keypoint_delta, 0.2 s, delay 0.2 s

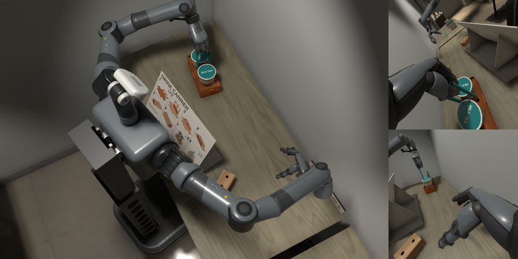R 292 1574 586, -69 70 20, 28 1 96, 96, tips 17 -13 122, 29 104 124, 6 107 125, -18 107 121. L -50 1541 1139, 1 100 -6, -51 5 86, 4, tips 17 -34 124, 24 -57 125, 6 -53 124, -13 -50 121. Base. Camera 1792, -4 90 43, 100 4 0

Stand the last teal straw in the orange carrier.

Rt500500500i500502499m500500500r500500500 L503517495502499502497500509t502493498i499507497m500499500r500500500 B500500500
